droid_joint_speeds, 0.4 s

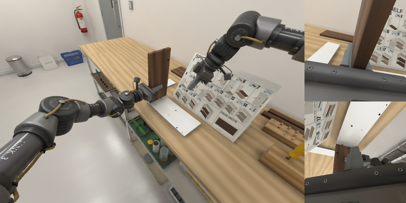R joints 111 40 -102 88 -67 24 75, 608 -239 195, 14 40 -91, -94 34 0, 0. L joints 79 5 -121 55 34 3 -83, 738 -111 122, 51 -86 1, -86 -51 -1, 15. Torso joints 705. Base. Head -6 42. Camera 132 -8 548, 74 -8 -67, -10 -99 0

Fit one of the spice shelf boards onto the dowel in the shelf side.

[0.00, 0.00, 0.00, 0.02, 0.00, -0.01, 0.01, 1.00, 0.04, 0.03, -0.01, 0.08, -0.02, -0.04, 0.00, 0.71, 0.000, 0.000, 0.000, 0.000, 0.00, 0.00]
